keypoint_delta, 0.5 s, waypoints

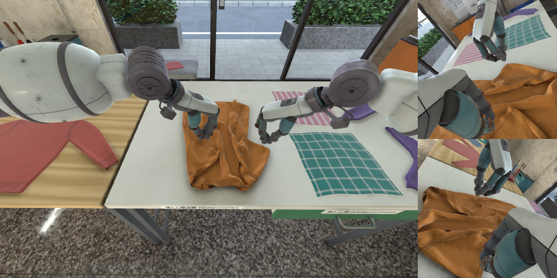R 197 398 361, -1 100 0, -87 -1 50, 0, tips 21 52 153, 30 65 155, 6 65 153. L -18 384 367, -1 100 -1, -87 -1 -50, 0, tips 22 -51 153, 30 -67 154, 6 -64 154. Base. Head 0 48. Camera 1275, 0 74 67, 100 0 0

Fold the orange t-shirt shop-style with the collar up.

R497538500499499501499499501t501502499i500498499m500501500 L528548489498500498506500503t501491496i500506498m500503498 B500500500
